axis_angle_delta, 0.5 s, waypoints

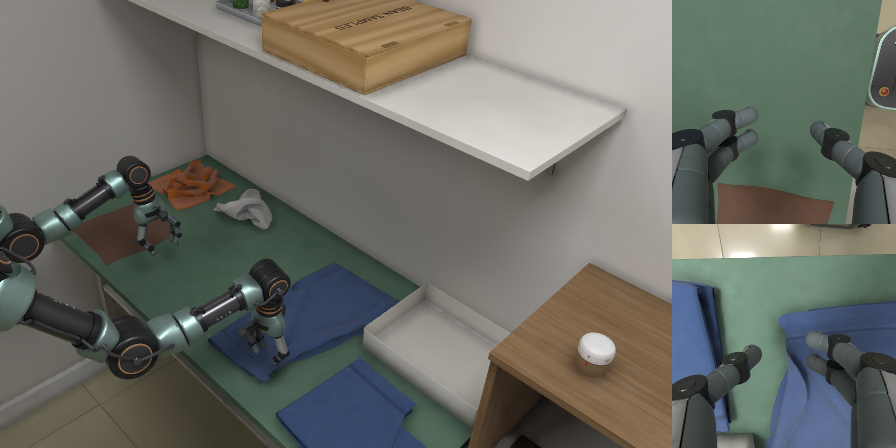R 590 -307 107, -1 5 -100, -11 99 5, 40, tips 0 -29 145, 12 28 147, -12 28 147. L 582 180 138, 15 -18 -97, -99 -8 -13, 47, tips 0 33 146, 12 -31 147, -12 -31 147. Base. Camera -13 -1192 1243, 55 61 -58, 76 -65 4

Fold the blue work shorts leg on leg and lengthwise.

right position: 0.0 0.0 -3.0; gripper: 4.0; thumb: 0.0 0.0 0.0; index: 0.0 0.1 0.0; middle: 0.0 0.0 0.0
left position: 0.0 0.0 -2.6; gripper: 4.8; thumb: 0.0 0.0 0.0; index: 0.0 -0.1 0.0; middle: 0.0 -0.1 0.0
base: 0.0 0.0 0.0
